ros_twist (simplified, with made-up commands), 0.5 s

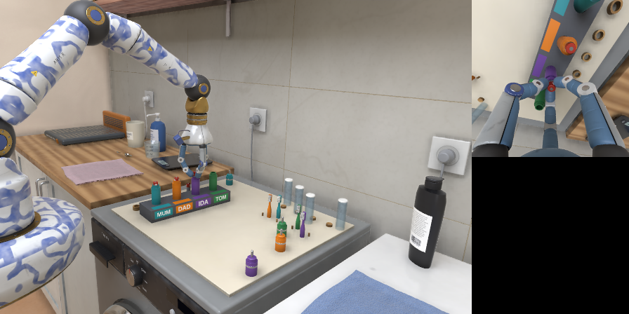R 587 71 113, -1 1 -100, 19 98 0, 10, tips 0 -12 146, 13 7 147, -10 6 147. Base. Camera -28 -754 441, 66 70 -26, 73 -68 3

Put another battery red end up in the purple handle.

twist: {linear: {x: 0.000, y: 0.000, z: 0.000}, angular: {x: 0.00, y: 0.00, z: 0.00}}
gripper: {position: 0.025}
thumb: {thumb_x: 0.000, thumb_y: -0.019, thumb_z: 0.002}
index: {index_x: 0.015, index_y: 0.009, index_z: 0.002}
middle: {middle_x: -0.019, middle_y: 0.011, middle_z: 0.002}
cmd_vel: {linear: {x: 0.000, y: 0.000}, angular: {z: 0.000}}
